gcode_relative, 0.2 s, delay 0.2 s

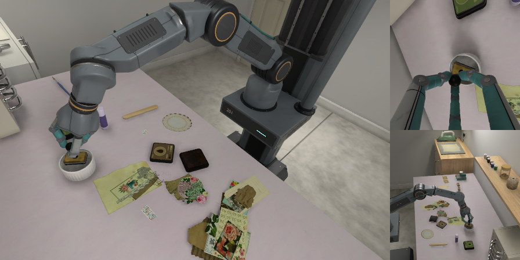R 795 -121 104, 35 -23 -91, -59 70 -41, 18, tips 0 -16 146, 15 9 146, -15 9 146. Camera 839 361 570, -53 -49 -69, -74 67 9

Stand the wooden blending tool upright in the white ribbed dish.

G91 G1 X-0.5 Y-0.1 Z-9.8 A0.0 B0.0 C0.0 S3.2
